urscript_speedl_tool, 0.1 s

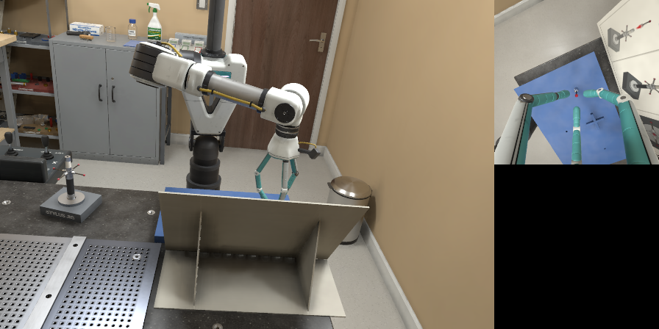R 143 585 957, 0 100 -1, -77 -1 -63, 33, tips 0 -23 200, 20 11 199, -20 12 200. Base. Camera 680, 5 45 89, 99 -11 0

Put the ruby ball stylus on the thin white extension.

speedl(in_tool([0.001, -0.001, 0.069, 0.00, 0.00, 0.00]), a=5)
rq_move(220)
set_thumb([0.000, -0.009, -0.005])
set_index([0.000, 0.000, 0.000])
set_middle([-0.011, 0.008, -0.005])
set_base([0.000, 0.000, 0.00])
